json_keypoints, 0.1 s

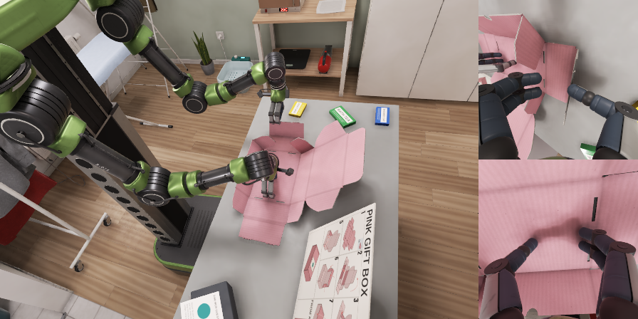R 548 -39 899, 0 0 -100, -9 -100 0, 64, tips 0 -41 146, 12 39 146, -12 39 146. L 540 222 960, -4 -51 -86, 9 86 -51, 35, tips 0 21 126, 12 -31 131, -12 -31 131. Base. Camera 710 -563 1769, -28 56 -78, 96 21 -19
{"right": {"points": [548.0, -38.9, 1019.3, 552.0, 2.8, 899.4, 544.6, -80.5, 899.3], "thumb": [0.0, -41.4, 145.8], "index": [11.5, 39.2, 146.4], "middle": [-11.5, 39.5, 146.3]}, "left": {"points": [544.0, 282.9, 1063.6, 542.0, 245.4, 946.3, 537.2, 198.6, 974.1], "thumb": [0.0, 21.2, 126.1], "index": [11.5, -30.6, 130.8], "middle": [-11.5, -30.6, 130.8]}, "base": [0.0, 0.0, 0.000]}

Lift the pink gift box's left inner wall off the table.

{"right": {"points": [548.0, -39.0, 1005.4, 551.2, 5.2, 885.5, 543.3, -82.8, 885.4], "thumb": [0.0, -46.8, 146.3], "index": [11.5, 43.9, 147.4], "middle": [-11.5, 33.7, 146.5]}, "left": {"points": [543.4, 269.0, 1064.9, 541.7, 232.5, 946.4, 535.9, 179.4, 979.5], "thumb": [0.0, 30.3, 131.1], "index": [11.5, -30.9, 130.7], "middle": [-11.5, -30.9, 130.7]}, "base": [0.0, 0.0, 0.001]}
